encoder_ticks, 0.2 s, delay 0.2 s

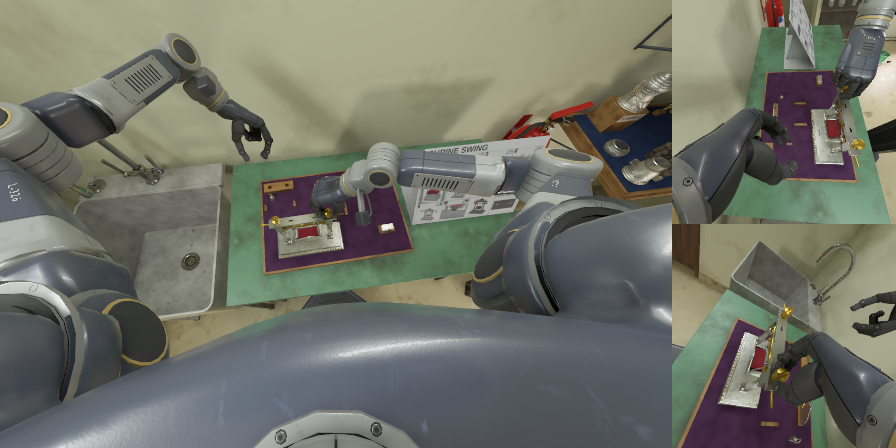R joints 47 65 -108 110 66 -46 -10, 366 -29 252, 0 0 -100, 25 97 0, 16, tips 15 29 124, 24 60 126, 6 62 125, -10 42 56, -22 42 51. L joints 27 87 -102 49 126 -81 -40, 530 146 332, -51 10 -86, -34 89 30, 32, tips 15 -23 124, 23 -70 126, 7 -70 125, -10 -40 66, -22 -39 60. Torso joints 808. Base. Head -9 67. Camera 92 -8 824, 38 -6 -92, -15 -99 0
2588,2790,817,3296,2799,1523,1935,16,15,29,124,24,60,126,6,62,125,-10,42,56,-22,42,51,2352,3042,885,2609,3485,1125,1595,32,15,-23,124,23,-70,126,7,-70,125,-10,-40,66,-22,-39,60,808,0,0,2048,1947,2814

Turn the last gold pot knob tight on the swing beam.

2630,2563,811,3404,2276,1269,2487,1,17,44,120,22,52,123,6,55,123,-10,44,55,-21,41,52,2352,3042,885,2608,3485,1125,1594,32,15,-22,124,23,-70,126,7,-70,125,-10,-41,66,-22,-39,60,808,0,0,2048,1947,2813
